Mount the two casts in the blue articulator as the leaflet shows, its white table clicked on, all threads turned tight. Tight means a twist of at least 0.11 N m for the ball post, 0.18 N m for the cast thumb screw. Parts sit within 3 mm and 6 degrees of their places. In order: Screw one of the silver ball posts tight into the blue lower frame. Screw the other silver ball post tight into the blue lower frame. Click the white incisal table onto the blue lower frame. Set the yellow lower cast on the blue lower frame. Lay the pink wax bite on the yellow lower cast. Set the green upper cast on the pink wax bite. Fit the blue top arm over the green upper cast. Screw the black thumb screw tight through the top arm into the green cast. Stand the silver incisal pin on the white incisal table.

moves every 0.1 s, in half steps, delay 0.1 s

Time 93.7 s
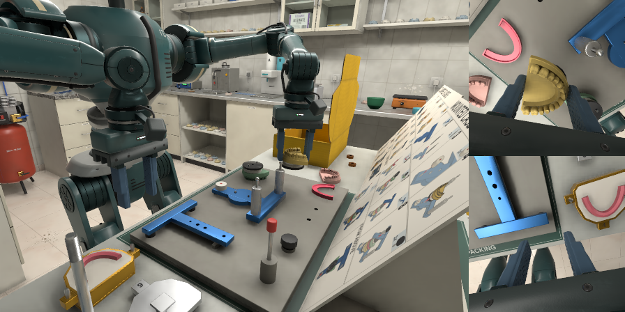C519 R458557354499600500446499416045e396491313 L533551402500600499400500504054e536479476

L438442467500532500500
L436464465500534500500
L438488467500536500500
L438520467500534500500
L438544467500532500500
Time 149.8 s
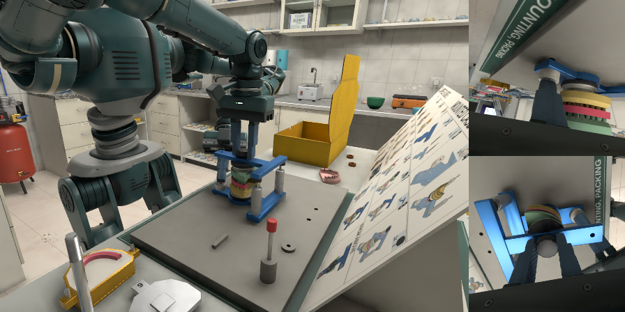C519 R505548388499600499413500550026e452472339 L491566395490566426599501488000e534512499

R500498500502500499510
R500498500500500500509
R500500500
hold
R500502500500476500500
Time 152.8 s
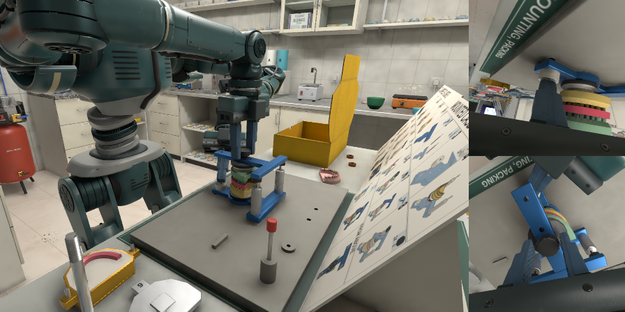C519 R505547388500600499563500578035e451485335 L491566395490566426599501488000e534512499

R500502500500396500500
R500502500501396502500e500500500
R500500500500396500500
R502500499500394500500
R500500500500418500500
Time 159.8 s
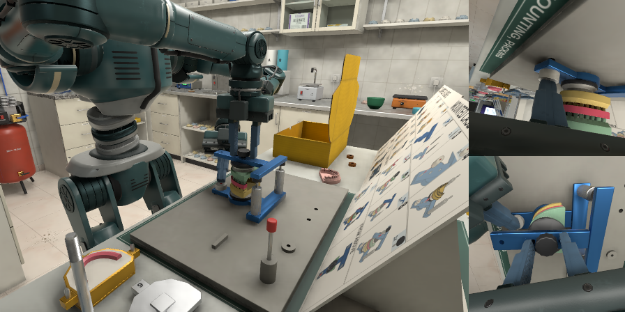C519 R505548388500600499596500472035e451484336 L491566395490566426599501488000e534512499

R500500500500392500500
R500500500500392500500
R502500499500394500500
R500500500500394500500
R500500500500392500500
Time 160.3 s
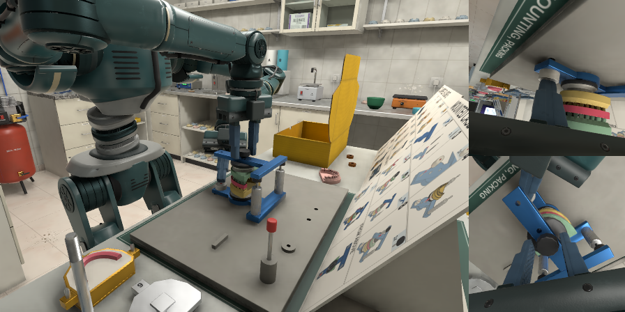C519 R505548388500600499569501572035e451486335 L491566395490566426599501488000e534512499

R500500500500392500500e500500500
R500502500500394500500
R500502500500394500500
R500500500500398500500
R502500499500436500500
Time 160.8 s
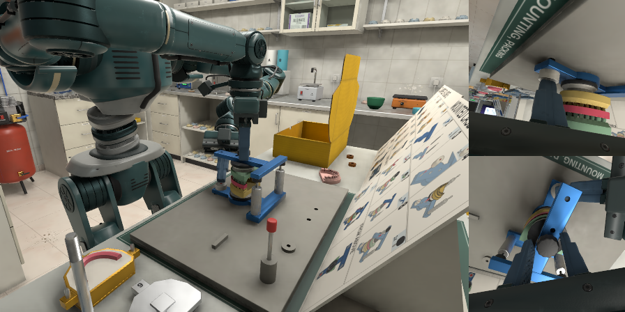C519 R505548388500600499487501599035e451487335 L491566395490566426599501488000e534512499

hold
R500500500
R500500500500500500485
hold
hold
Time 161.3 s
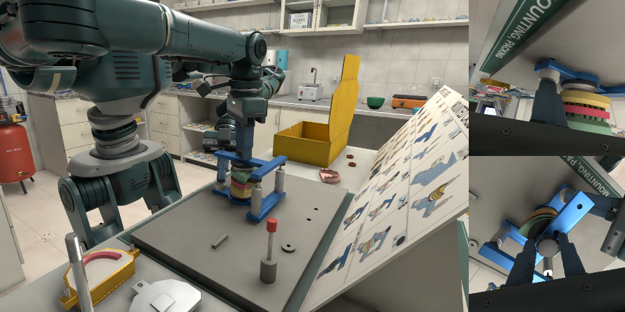C519 R505548388500600499469500595027e451487335 L491566395490566426599501488000e534512499

hold
R500500500500508500500
R500500500500544500492
R500500500500584500500
R500500500500604500500
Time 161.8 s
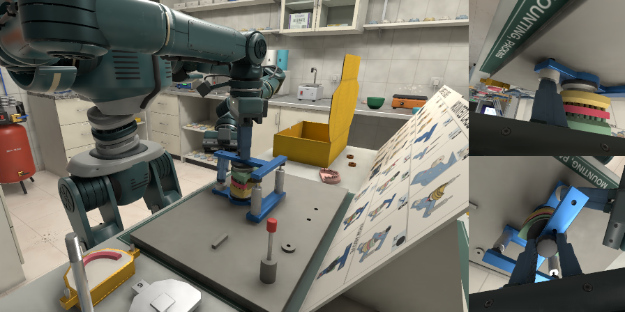C519 R505548388500600499500501600026e451487335 L491566395490566426599501488000e534512499

R500500500500606500500e502490503
R500500500500608500500
R502500499500608500500
R501500497500606500500
R499500498500608500500
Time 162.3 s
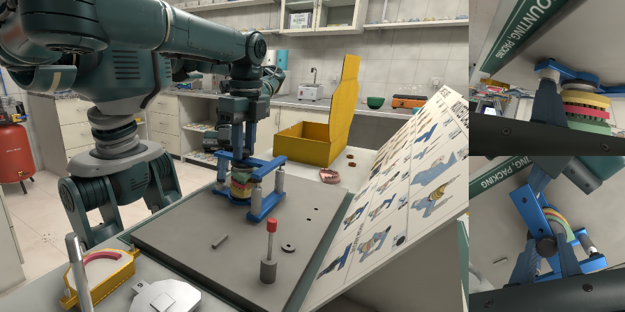C519 R505548388500600499578500563026e451486335 L491566395490566426599501488000e534512499

R500500500500608500500e498486501
R500500500500608500500
R500498500500608500500
R500498500500606500500
R500498500500608500500
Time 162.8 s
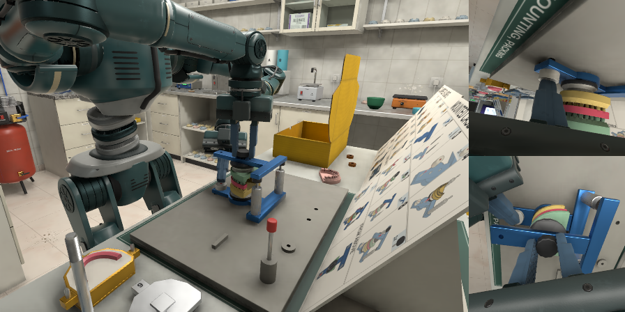C519 R505548388500600499595500470026e451483336 L491566395490566426599501488000e534512499

R500498500500608500500
R500498500500606500500
R502498499500608500500
R500498500500608500500
R500498500500608500500e499484503
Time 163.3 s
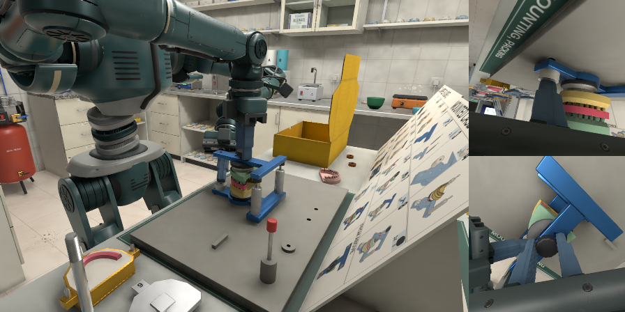C519 R505548388499600499517499401026e451482336 L491566395490566426599501488000e534512499

R500498500500608500500
R500498500500608500500
R501498502499606498500
R500498500500608500500
R500498500500608500500
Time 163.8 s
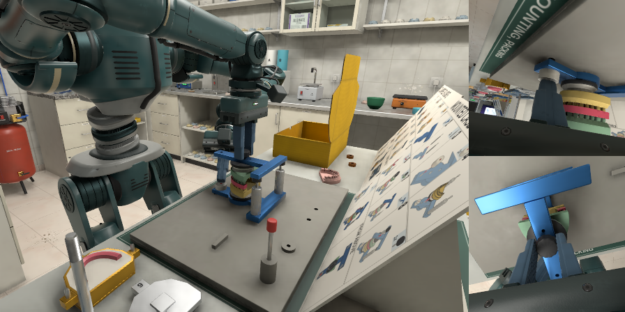C519 R505548388500600499434499425026e451479337 L491566395490566426599501488000e534512499

R500498500500602500500
R500498500500564500500
R500498500500524500500
hold
hold
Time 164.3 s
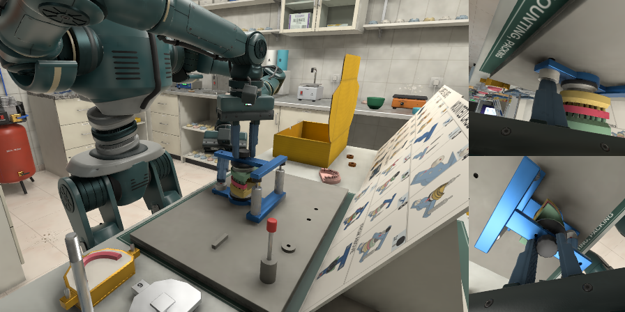C519 R505548388500600499404500473026e451477337 L491566395490566426599501488000e534512499

R500498500500502500510
R500498500500502500509
hold
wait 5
R500502500
hold
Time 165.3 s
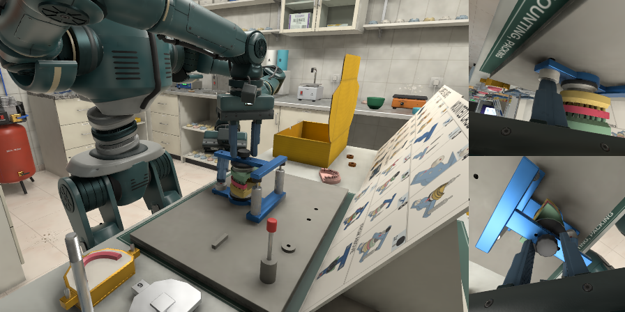C519 R505548388500600499404500474035e451477337 L491566395490566426599501488000e534512499

R500502500
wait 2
R500500500500454500500 L510496515506494501500
R500500500500408500500e499502498 L523488531512488504500
R500500500500390500500 L535476546519482507500e504450531
R500500500500388500500 L544470560524478508540e502434539
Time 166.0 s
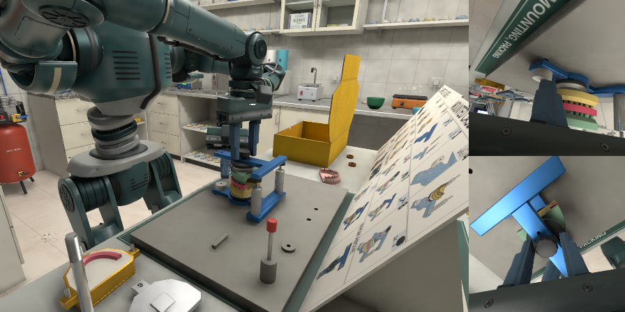C519 R505548388500600499430499429035e451478337 L496563400494572431600504496000e535507503

R500502500500388500500 L552468569527474508540
R500500500500388500500 L557472572529474507540
R500500500500388500500 L560474573530474509538
R500500500500388500500 L562476572530474509500
R500500500500388500500 L559476569527474508500
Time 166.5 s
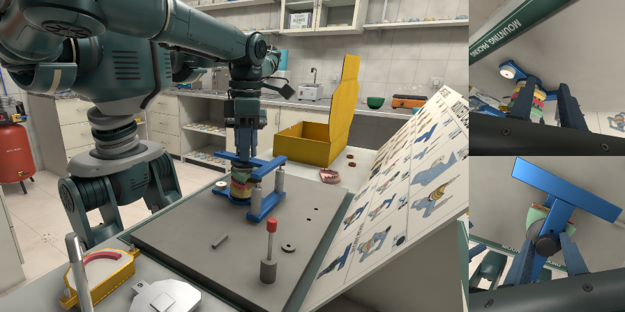C519 R505548388500600499516499401035e451481336 L509557417502586449598509519034e532495514

R500500500500388500500 L557478565526474507500
R500500500500388500500 L544482552522480507500
R500500500500388500500e499502498 L530488535515488505500
R500502500500388500500 L517494518508494502500
R500500500500388500500
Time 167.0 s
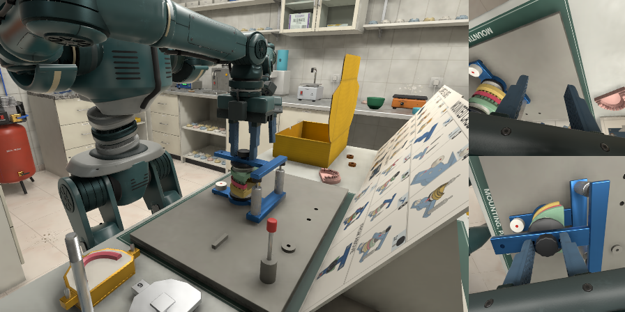C519 R505548388500600499593500463035e452483336 L521552430504594465592509537050e528490523

R500500500500388500500
R500496500500396500500
R499482498500434500500
R500466493500474500500
R505464471500486500500
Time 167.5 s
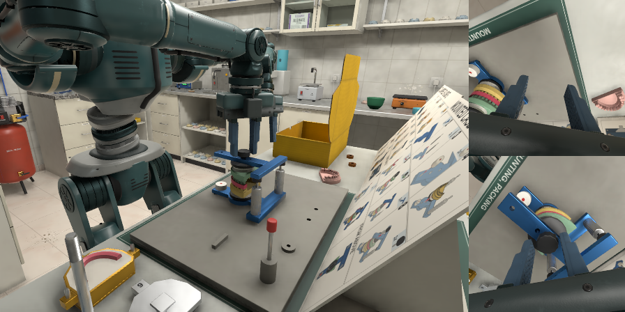C519 R505545387500600499591501542035e451484335 L521552431504594466592509538050e528490524

R508474447500478500497
R510490424501470502500 L500500500
R511500411500464500500
R511504407500464500500
R511504407500464500500
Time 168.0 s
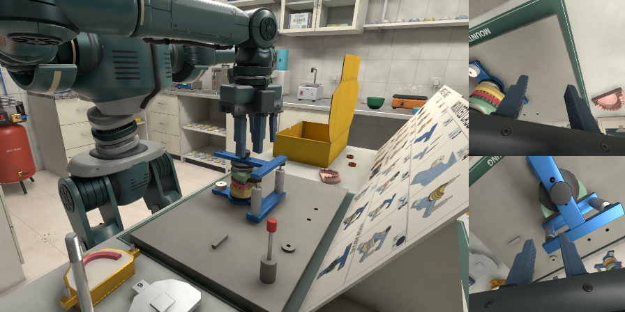C519 R508541367500600499576501566032e443484329 L521552431504594466592509538050e528490524

R512506409500462500500
R512506409500462500500e478502485
R512504409498464501500
R513502410497464499500
R511506414500464500500
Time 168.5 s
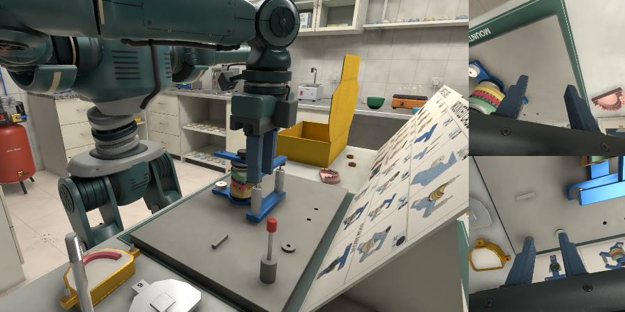C519 R511542346499600500552501585032e439485325 L521552431504594466592509538050e528490524

R509506420500466500500
R507504438499474498500
R506502458497482499500
R503500479
R501500494500498500500
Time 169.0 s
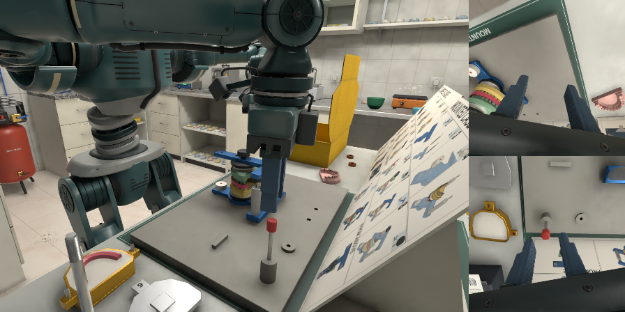C519 R513543329499600499531501595032e438487325 L521552431504594466592509538050e528490524

hold
hold
R503516501
R503530501
R501538502
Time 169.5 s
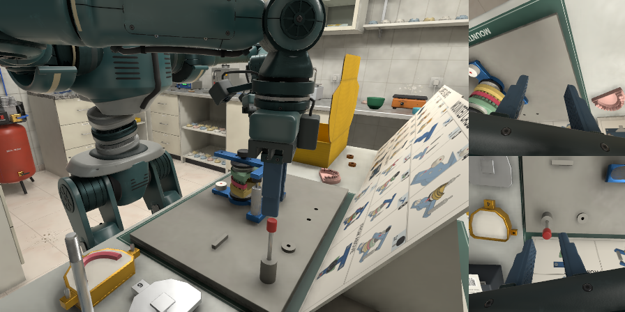C519 R513547329499600500530501595032e439489325 L521552431504594466592509538050e528490524

R500536500
R500532500
R502524499
R500514500
hold
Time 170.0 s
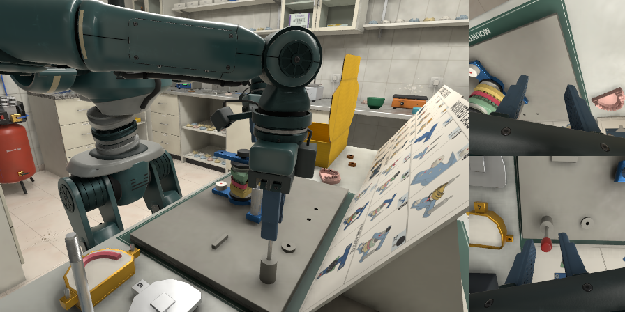C519 R513554329499600500530501595032e439492325 L521552431504594466592509538050e528490524

hold
R500498500500500500468
hold
hold
R500500500
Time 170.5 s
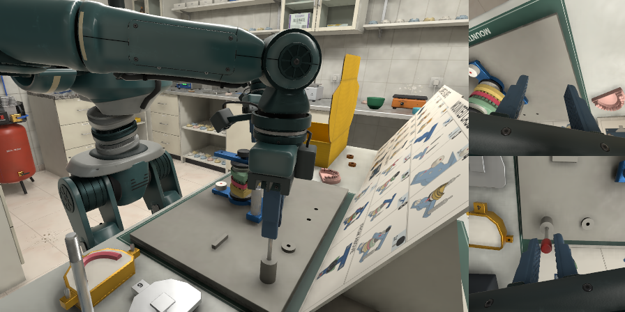C519 R513554329499600500530501595013e439492325 L521552431504594466592509538050e528490524

hold
hold
R500498500
R500486500
R500468500
R500454500
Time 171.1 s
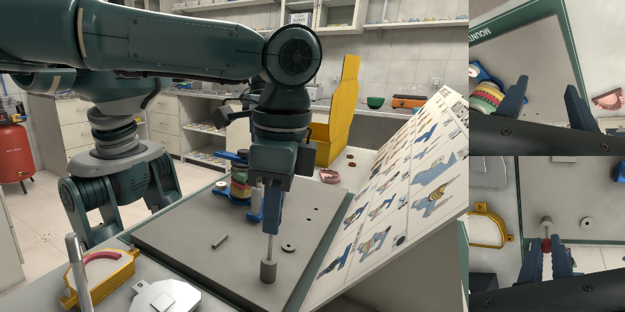C519 R513552329499600500530501595012e439492325 L521552431504594466592509538050e528490524

R500446500
R500452500
R500464500
R500482500
R500494500
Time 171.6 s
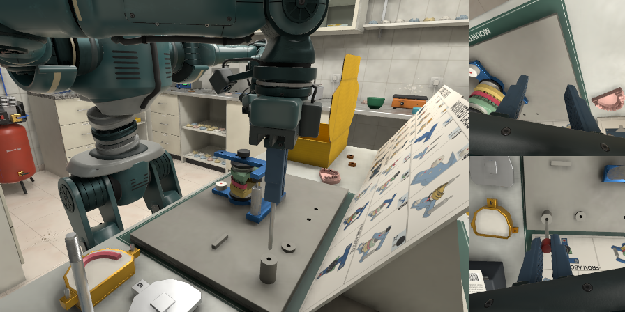C519 R513540329499600499531501595012e438486325 L521552431504594466592509538050e528490524

hold
hold
R495494518500496500500
R489488538500492500500
R483482561500486500500
R478478579500482500500
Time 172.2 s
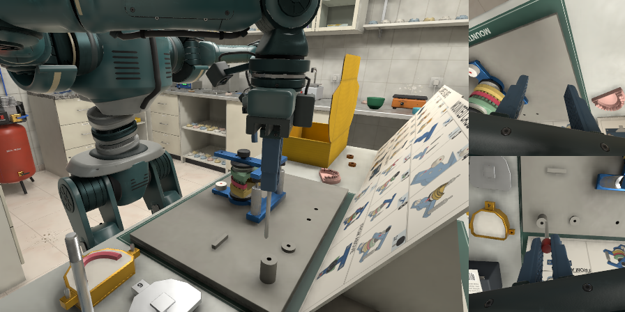C519 R511538336499600499525501597012e437485324 L521552431504594466592509538050e528490524

R473476590500480500500e492480498
R472474592500480500500e499480503
R472472595501478502500e504480507
R472474595501478502500e512482511
R473472597503478501500e517480515
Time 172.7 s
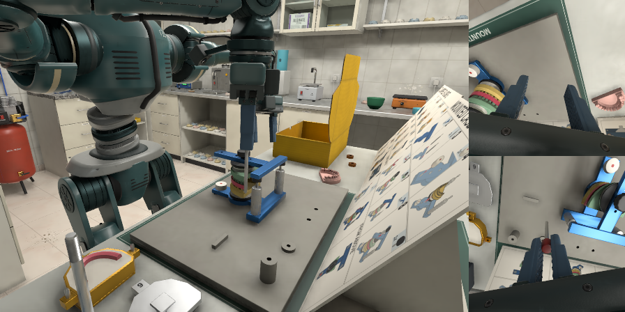C519 R504531361499600498506502600012e437480325 L521552431504594466592509538050e528490524

R473474597503480501500
R473472594500480500500
R473474594500478500500
R474478591501480502500
R475482586501482502500
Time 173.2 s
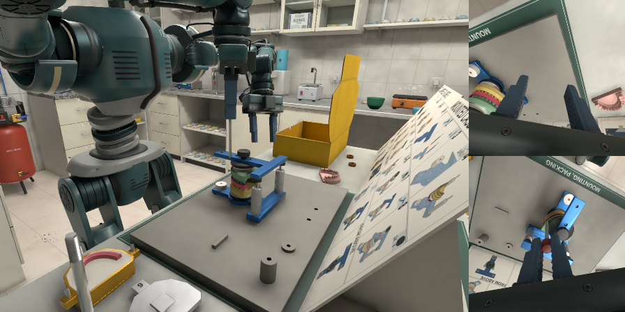C519 R497525383500600499488501599012e443475330 L521552431504594466592509538050e528490524

R480490568500486500500
R486494545500490500500
R493498522
R497498507502498499500
hold
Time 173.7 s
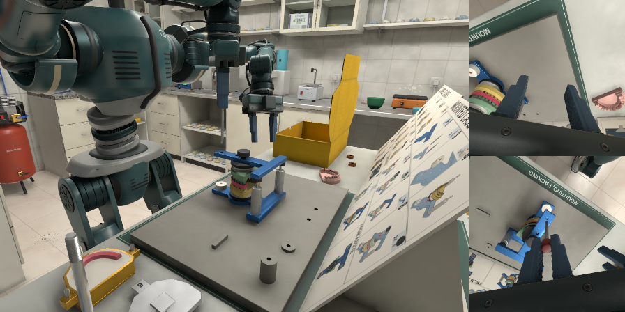C519 R493523396500600498479501598012e449473336 L521552431504594466592509538050e528490524

hold
R500512500501500502500
R500522500
R500524500
R500522500
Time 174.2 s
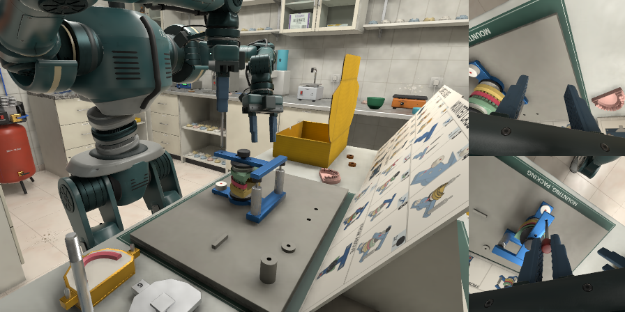C519 R493526396499600500479500598012e449475335 L521552431504594466592509538050e528490524

R500518500
R500516500
R500510500
R500504500500500500500
hold
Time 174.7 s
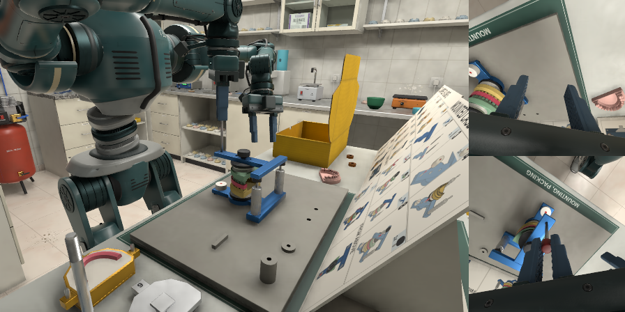C519 R493529396499600499479501598012e449477335 L521552431504594466592509538050e528490524

hold
R502522499
R502546499e504518499
R500562500e504522499
R500564500
R500552500
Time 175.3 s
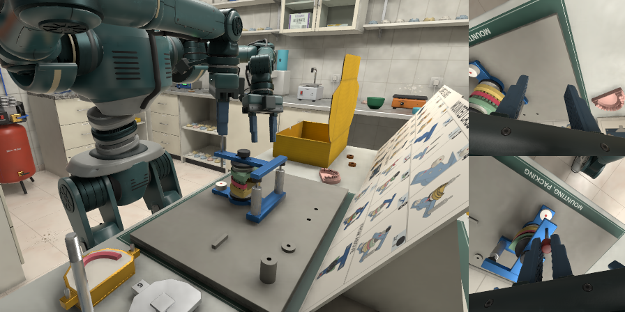C519 R493541396499600499479500598012e450482335 L521552431504594466592509538050e528490524

R499534498
R499524498
R499520498
R499512498
R499504498498500501500
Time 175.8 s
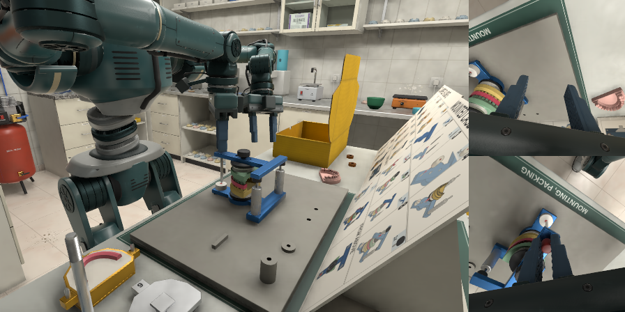C519 R493547396500600500479500598012e450485334 L521552431504594466592509538050e528490524

hold
hold
R499502498500500500512
hold
hold
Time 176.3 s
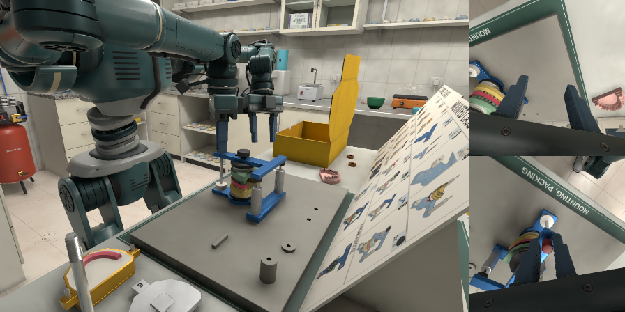C519 R493548396499600499479501598022e450485334 L521552431504594466592509538050e528490524

hold
hold
hold
R500478500
R497460495
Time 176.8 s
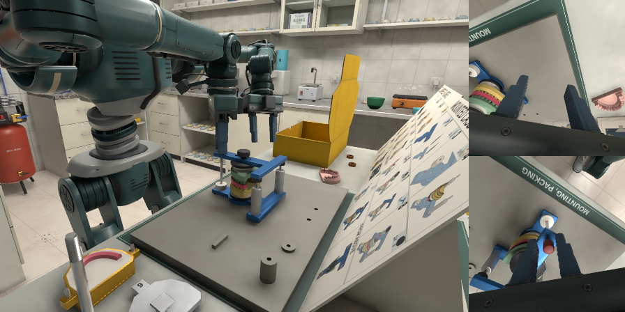C519 R492547396499600499479501598024e450485334 L521552431504594466592509538050e528490524

R485456467500508500500
R471464438500516500500
R460476417500520500500
R455484410500520500500
R457488409500520500500
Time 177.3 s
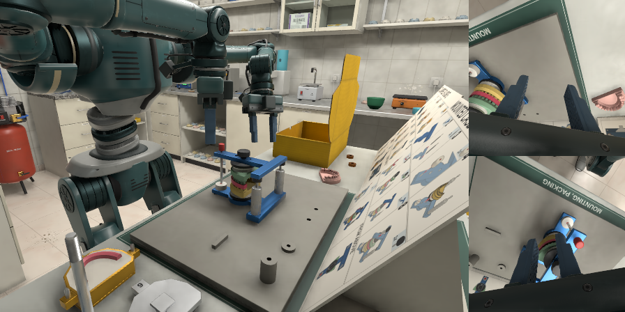C519 R486538382500600499490501599024e439481326 L521552431504594466592509538050e528490524

R460490414500520500500e414496461
R469494434500516500500
R478496455498512501500
R489498476
hold
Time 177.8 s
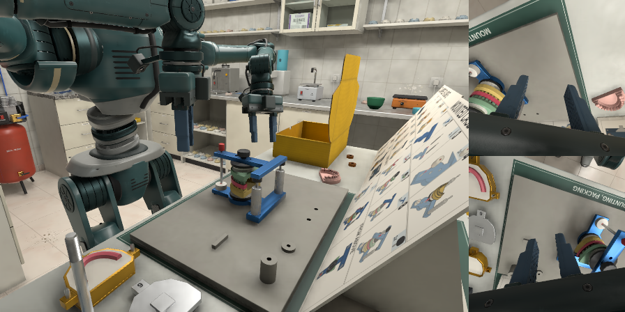C519 R478536364500600499505501600024e420481317 L521552431504594466592509538050e528489524

R500500500
hold
hold
hold
hold
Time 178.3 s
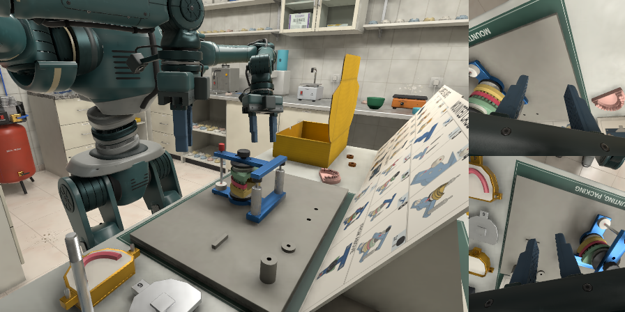C519 R477536364499600499505501600024e419481317 L521552431504594466592509538050e528489524

hold
hold
hold
hold
hold
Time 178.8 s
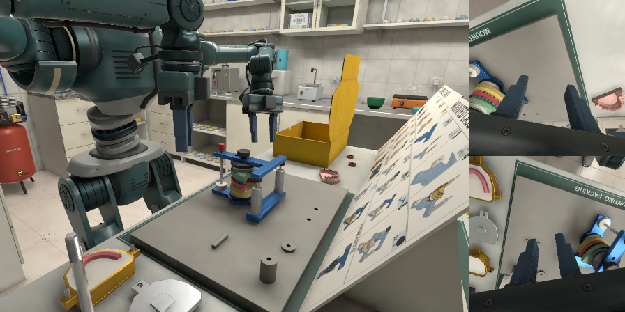C519 R477536364499600499504501600024e419481317 L521552431504594466592509538050e528489524

done
